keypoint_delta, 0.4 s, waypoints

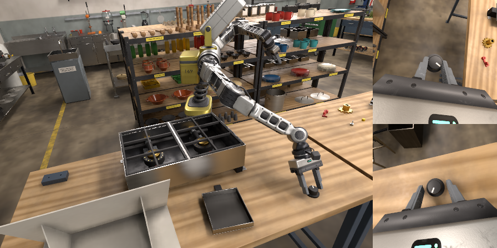R 434 666 624, 20 82 -54, -94 0 -34, 56. L 598 433 1567, 55 82 15, 26 0 -97, 32. Base. Camera 689, -3 50 87, 100 6 0

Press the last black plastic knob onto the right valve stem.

R500500500468501488532500511 L500500500492500531508500469
